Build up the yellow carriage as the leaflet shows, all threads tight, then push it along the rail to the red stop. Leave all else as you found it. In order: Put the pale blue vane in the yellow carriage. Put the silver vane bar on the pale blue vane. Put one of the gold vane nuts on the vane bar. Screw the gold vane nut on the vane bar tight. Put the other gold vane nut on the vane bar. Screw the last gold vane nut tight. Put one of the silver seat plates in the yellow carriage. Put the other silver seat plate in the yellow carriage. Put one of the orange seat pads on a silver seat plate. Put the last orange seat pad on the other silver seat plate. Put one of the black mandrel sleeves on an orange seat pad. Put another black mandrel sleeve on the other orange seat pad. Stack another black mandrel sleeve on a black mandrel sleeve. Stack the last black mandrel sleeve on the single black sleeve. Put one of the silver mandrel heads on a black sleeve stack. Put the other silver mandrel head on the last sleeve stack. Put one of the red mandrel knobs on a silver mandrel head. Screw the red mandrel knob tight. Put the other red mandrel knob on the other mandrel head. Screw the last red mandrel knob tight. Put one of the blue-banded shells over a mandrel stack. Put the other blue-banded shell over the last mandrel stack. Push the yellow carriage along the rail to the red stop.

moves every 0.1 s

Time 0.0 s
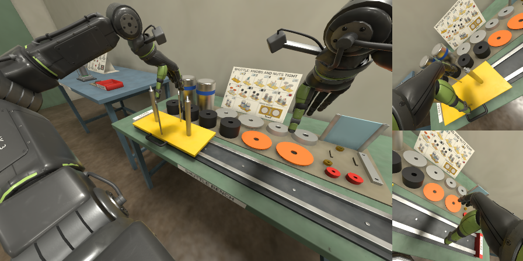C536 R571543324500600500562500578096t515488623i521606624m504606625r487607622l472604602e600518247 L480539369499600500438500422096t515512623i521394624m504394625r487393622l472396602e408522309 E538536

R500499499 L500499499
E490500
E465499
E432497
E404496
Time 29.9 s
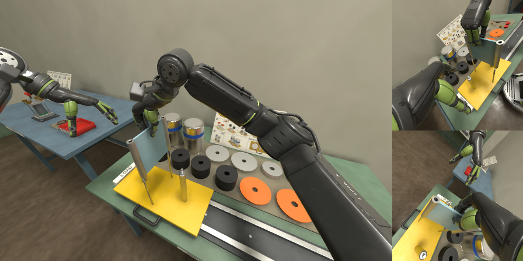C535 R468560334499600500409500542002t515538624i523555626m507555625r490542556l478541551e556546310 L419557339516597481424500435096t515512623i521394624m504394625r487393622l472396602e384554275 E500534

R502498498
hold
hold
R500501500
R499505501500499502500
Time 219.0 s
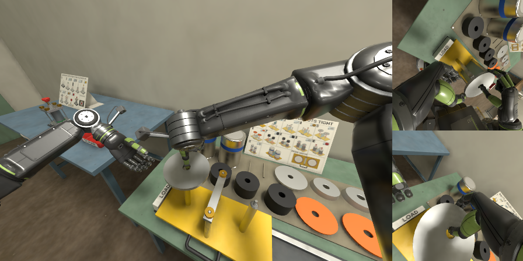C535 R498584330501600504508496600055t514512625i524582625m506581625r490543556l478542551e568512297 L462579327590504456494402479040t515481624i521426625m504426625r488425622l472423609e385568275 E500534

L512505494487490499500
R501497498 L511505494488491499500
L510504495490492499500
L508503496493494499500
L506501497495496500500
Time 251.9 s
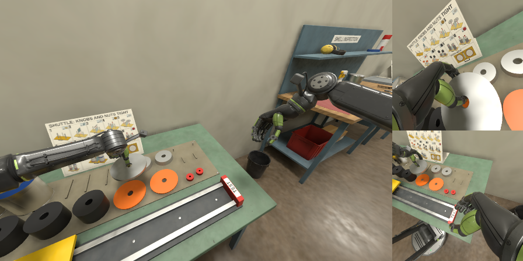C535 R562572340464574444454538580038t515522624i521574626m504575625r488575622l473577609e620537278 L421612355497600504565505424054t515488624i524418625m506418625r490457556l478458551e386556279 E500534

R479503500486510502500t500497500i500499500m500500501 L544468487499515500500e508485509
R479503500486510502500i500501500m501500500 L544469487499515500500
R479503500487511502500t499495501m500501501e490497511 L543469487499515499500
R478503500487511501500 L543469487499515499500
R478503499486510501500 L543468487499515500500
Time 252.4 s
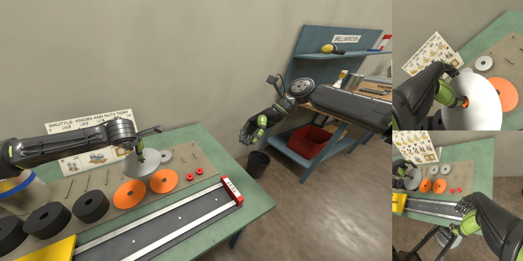C535 R549573340449557436469557576040t515519625i521574626m504575626r487575622l473577609e615536284 L446596349498600504540504408054t515488624i524418625m506418625r490457556l478458551e391548284 E500534

R478504499486510502500 L542469487499515500500
R479503500487511502500m500500499 L542470488500515499500
R479503499487511502500 L538473488500513500500e517484512
R478503499486511501500 L533476489499511500500
R478503499486510501500 L525481492499509500500
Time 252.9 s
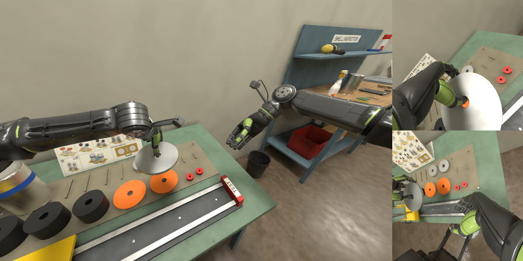C535 R537575340434538435481576563040t515519625i521574626m504575625r487575622l473577609e610537288 L467581343499600504515504401054t515488624i524418625m506418625r490457556l478458551e399540291 E500534

R478503499487510502500e493509509 L517486494499506499500
R478504499487511502500e495513508 L508492496499503499500
R478503498486511502500e494514509
R478503498486511502500e494513508
R478503498486510501500e493513508
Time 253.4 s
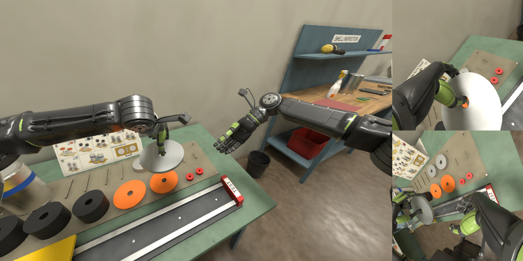C535 R524576341421519442490589544040t515519625i521574626m504575625r487575622l473577609e607542292 L472578342499600504509504400054t515488625i524418625m506418625r490457556l478458551e402539292 E500534

R478503498486510501500e493514508 L500497499
R478503499487511502500e494514507
R478503498487511502500e494515507
R478503498486511502500e494514506
R478502498486510502500e493508505
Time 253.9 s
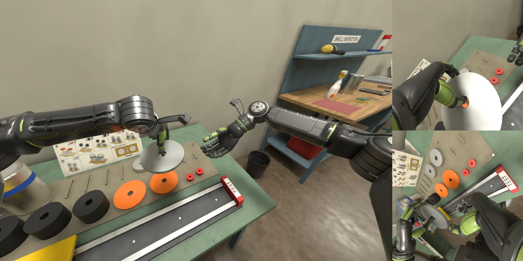C535 R511579341410503457494598520040t515519625i521574626m504575625r487575622l473577609e604550296 L472579342500600504509504400054t515488625i524418625m506418625r490457556l478458551e402539292 E500534

R479503498487510501500e493509505
R481501498488509501500e494513505
R483501498490508501500
R487501498492506501500
R492502498494504501500
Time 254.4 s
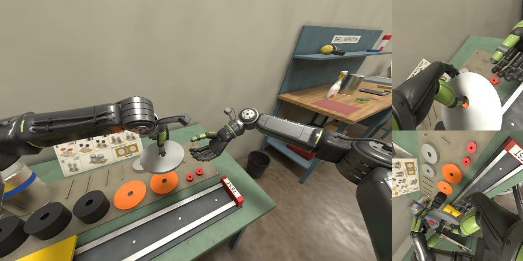C535 R501580341404494472494600500040t515519625i521574626m504575625r487575622l473577609e601555298 L472579342500600504509504400054t515488625i524418625m506418625r490457556l478458551e402539292 E500534

R496500498
R499499498500501500500
hold
hold
R500499499500500500500
hold
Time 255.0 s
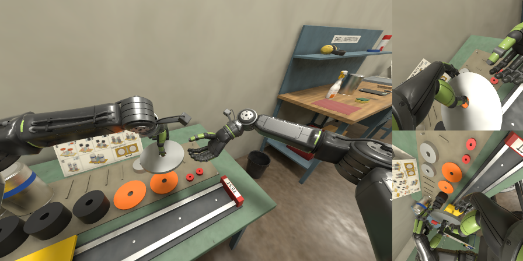C535 R500581341404493474493600498040t515519625i521574626m504575625r487575622l473577609e601555298 L472579342500600504509504400054t515488625i524418625m506418625r490457556l478458551e402539292 E500534

B499502500
B495506500
B489513500
B484520500
B479527500
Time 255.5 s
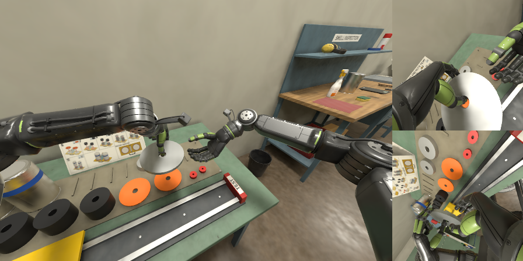C535 R500581340404493474493600498040t515519625i521574626m504575625r487575622l473577609e602555298 L472579341499600504509504400054t515488625i524418625m506418625r490457556l478458551e402539292 E500534

B474533500
B470538500
B466543500
B463547500
B460550500
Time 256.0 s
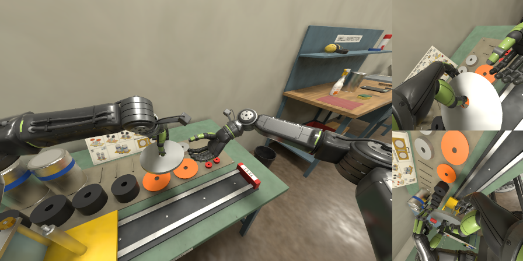C535 R500581341404493474493600498040t515519625i521574626m504575625r487575622l473577609e604555300 L472579341500600504509504400054t515488625i524418625m506418625r490457556l478458551e404539294 E500534

B459552500
B458554500
B457554500
B457553500
B459552500
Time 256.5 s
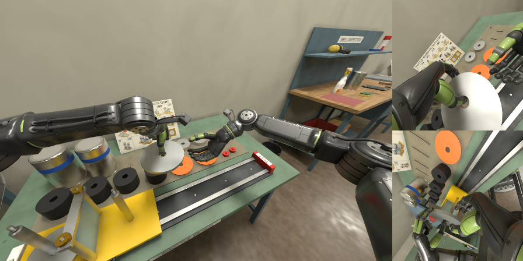C535 R500580341404493474493600498040t515519625i521574626m504575625r487575622l473577609e604555300 L472579342500600504509504400054t515488625i524418625m506418625r490457556l478458551e405539295 E500534

B461550500
B463547500
B466543500
B470538500
B474533500
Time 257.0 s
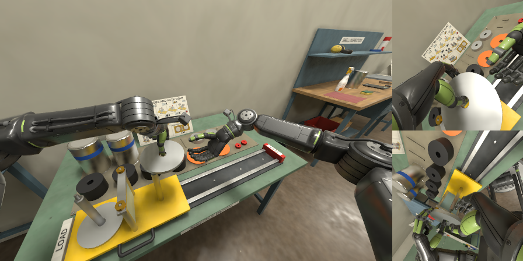C534 R500580341404493474494600498040t515519625i521574626m504575625r487575622l473577609e604555300 L472579342500600504509504400054t515488624i524418625m506418625r490457556l478458551e405539294 E500534

B478527500
B484521500
B489514500
B494507500
hold
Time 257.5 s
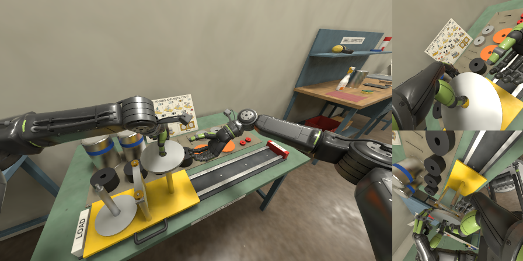C534 R501581342404493474493600498040t515519625i521574626m504575625r487575622l473577609e602555299 L473579342500600504509504400054t515488624i524418625m506418625r490457556l478458551e403539293 E500534

hold
hold
hold
hold
hold
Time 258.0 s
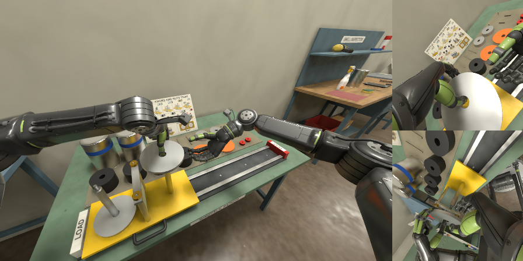C535 R500580341404493474493600498040t515519625i521574626m504575625r487575622l473577609e601555298 L472579342500600504509504400054t515488625i524418625m506418625r490457556l478458551e402539292 E500534

hold
hold
R497503491501499501500
R492506484502499501500
R487504485502499501500
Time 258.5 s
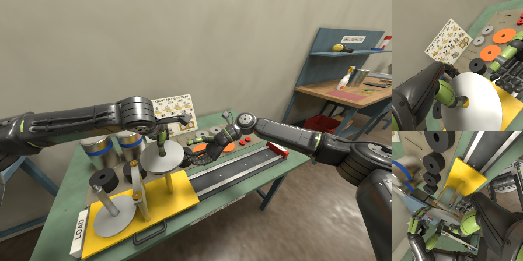C535 R498582337404493473492600500040t515519625i521574626m504575625r487575622l473577609e602556297 L472579342500600504509504400054t515488625i524418625m506418625r490457556l478458551e402539292 E500534

R483501489
R482499492
R483499494
R490499496
hold
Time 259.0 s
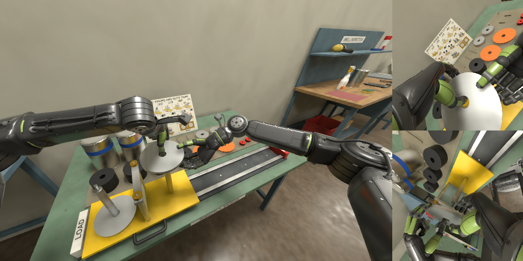C535 R490583334404492472492600500040t515519625i521574626m504575625r487575622l473577609e599556300 L472579342500600504509504400054t515488625i524418625m506418625r490457556l478458551e402539292 E500534

hold
hold
hold
Lt502462490i497521497m501519496
R501499499
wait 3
Rt500506500i500494500m500496500r500495500l500495500
hold
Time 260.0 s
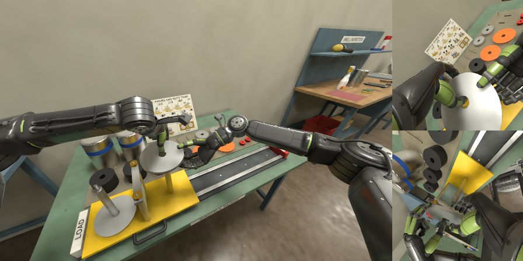C535 R490583334404492472492600500036t515522625i521571626m504573625r487573622l473575609e599556300 L472579342500600504509504400054t515488625i523418625m507418625r490457556l478458551e402539292 E500534

Rm500496501r500495500l500495500
Rt500505500i500494500m500496501r500495500l500495500
Rt500505500i500494500m500495500r500495500l500495500
Rt500505500i500494500m500494500r500495500l500495500
Rt500505500i500494500m500494500r500495500l500495500
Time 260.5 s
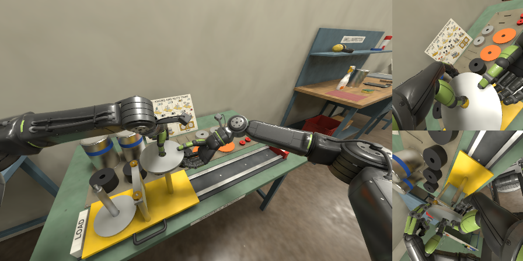C535 R490583334404492472492600500020t515529625i521563626m504566626r488565622l472567609e599556300 L472579342500600504509504400054t515488625i523418625m507418625r490457556l478458551e402539292 E500534

Rt500505500i500494500m500494500r500495500l500495500
Rt500505500i500494500m500494500r500495500l500495500
Rt500505500i500494500m500494500r500495500l500495500
Rt500505500i500494500m500494500r500495500l500495500
Rt500501499i500499499m500494499r500495500l500495500
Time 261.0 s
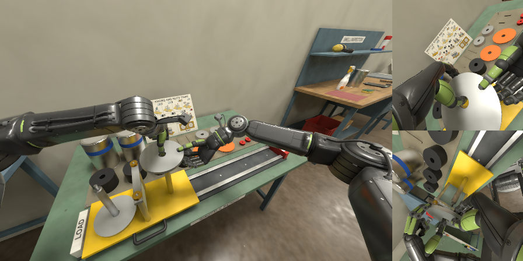C535 R490583334404492472492600500008t515534625i521556627m504557626r487557622l472559609e599556300 L472579342500600504509504400054t514488625i523418625m507418625r490457556l478458551e402539292 E500534

Rm500494499r500495500l500495500
Rt501510497i500493498m500498499r500492500l500492500 Lt504462490
Rt502525492i499486496m500496498
Rt504537484i498480492m501493496r501495498
Rt505539480i498479490m501491495r501492497
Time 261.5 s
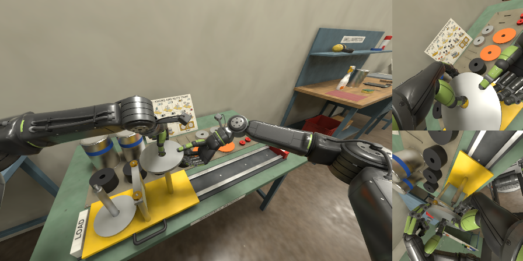C535 R490583334404492472492600500004t516535625i525554626m504555625r487554623l472551609e599556300 L472579342500600504509504400054t514487625i523418625m507418625r490457556l478458551e402539292 E500534

Rt505539480i497478489r502492496l501499500
Rt504539480i494479490m500492496r501493497
Rt504538481i497478490r502492496
Rt505538481
L500499499501500500500t502480497i499510499m500510498
Lt500499500i500500501m500501500
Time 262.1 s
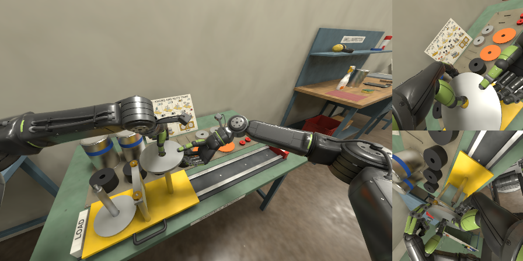C535 R490583334404492472492600501004t515535625i520554626m504555625r488554623l473550609e599556299 L472579342500600504509504400055t514488625i523418625m507418626r490457556l478458551e402539292 E500534

Lt500502500i500498500m500498500
Lt500503500i500496500m500496500
Ri499477489r501493497 Lt500511499i500489499m500490499r500501502l500501501
Ri499475488m501493497r500496498 L501499498t500510500i500491500m500492500r500503503l501502505
Lt501507500i500496500m500496500r500502506l500502503
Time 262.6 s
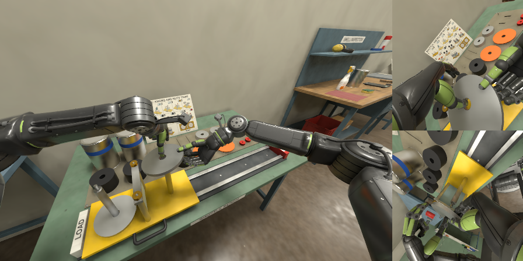C535 R490583334404493472493600500004t517535625i520555627m504554625r488550621l473550609e599556300 L472579342500600504509504401074t514498624i523408625m507409625r490458558l478459552e402539292 E500534

Lt501500500r500501504l501502505
Lt500497500l500501504
Lr500500502l501501504
Lr500500502l500500502
Rt502538481m500494497 Lt500499500r500500502l500500502
L500498499r500500502l500500501
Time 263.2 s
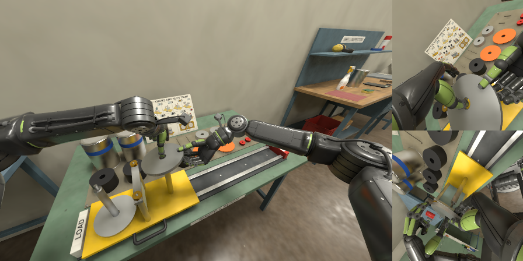C535 R490583334404493472493600500004t516535625i521555627m505554625r487551621l473550609e599556300 L472579342500600504509504401073t515497624i523409626m507409626r490459563l478461559e402539292 E500534

Lr500500502
Lr500500502
hold
hold
L500489499
L500478499
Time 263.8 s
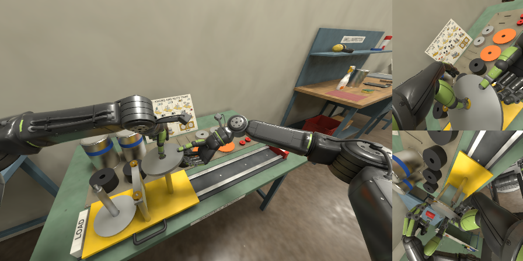C535 R490583334404493472493600500004t516535625i521555627m504554625r487551621l473550609e599556300 L472577342500600504509504401072t515497624i523409626m507409626r490459566l478461559e402539292 E500534

Rt501537481i498474487m500495498 L497472498500502500500
R501498498 L491473498499505499500
L480482498498510498500
L470493498498514497500
R499498499 L465499498498516496500
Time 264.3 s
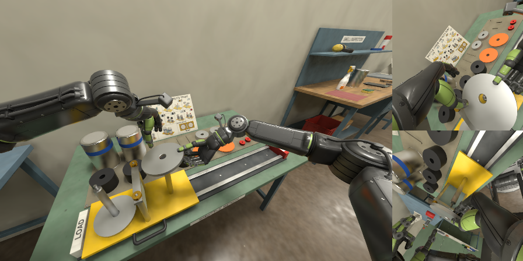C535 R490583334404493472493600501004t516535625i522555626m504554625r487552622l473550609e598556300 L464567341503600502495502400072t515497624i523409626m507409626r490459566l478461559e393538285 E500534

L465499498498517496500
L466499498497517496500
L468500498497517496500e480510474
L468499498498517496500
L467499498498517497500
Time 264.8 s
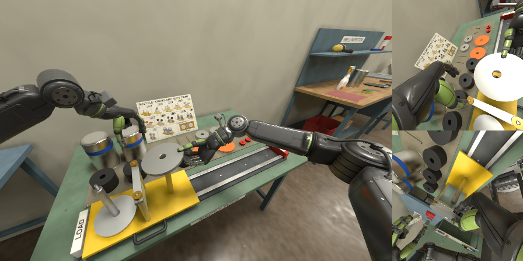C535 R491583334404493472493600500004t516535625i522555626m504554625r487552622l473550609e599556300 L445567340511599495463499407072t515497624i523409626m507409626r490459566l478461559e381546270 E500534

L466500498497517497500
L467500499497517497500
L467500499497517497500
L468500498498516497500
L472499498498515497500
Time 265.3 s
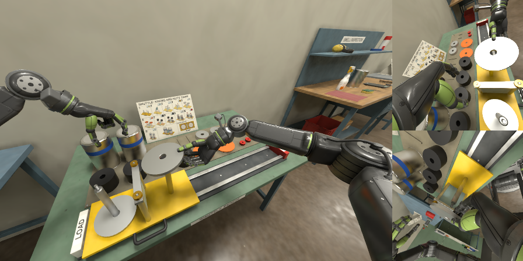C535 R491583334404493472493600500004t516535625i522555626m504554625r487552622l473550609e599556300 L427568339515598487436499423072t515497624i523409626m507409626r490459566l478461559e378550265 E500534

Ri497474487m500496499 L476499498498513497500
L482498498499510498500
L488499498499507499500
L495499499
hold
